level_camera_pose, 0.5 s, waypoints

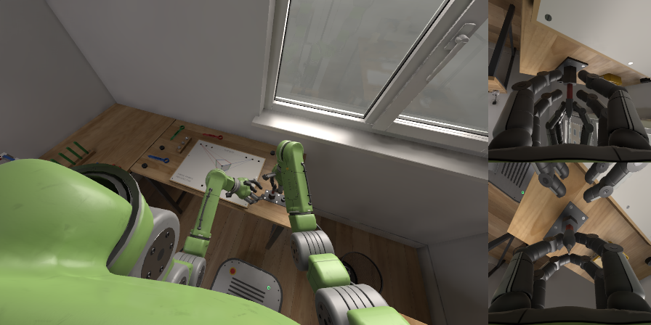R 161 705 377, 0 100 0, -34 0 94, 11, tips 18 -13 145, 18 13 145, -18 5 142, -18 -4 142. L 68 735 356, 70 71 12, -17 0 99, 24, tips 18 20 147, 18 -20 147, -18 -20 147, -18 20 147. Base. Camera 810, 0 81 59, 100 0 0
R540676344500600500466500594011t500500500i500500500m500500500r500500500 L517684339570571512483500599024t500500500i500500500m500500500r500500500 B500500500

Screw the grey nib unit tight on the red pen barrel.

R541676343500600500506500600000t500532480i500455467m500465473r500535473 Lr500499500
